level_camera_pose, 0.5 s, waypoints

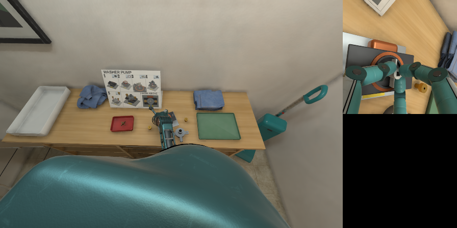R -37 792 445, 28 72 63, 94 -34 -3, 9, tips 0 -15 152, 6 4 148, -14 8 151. Base. Camera 885, 0 87 50, 100 0 0
R491698361528572563594466497009t500500500i500500500m500500500 B500500500

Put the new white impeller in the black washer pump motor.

R491701361528572563594466497000t499510495i501498500m510488493
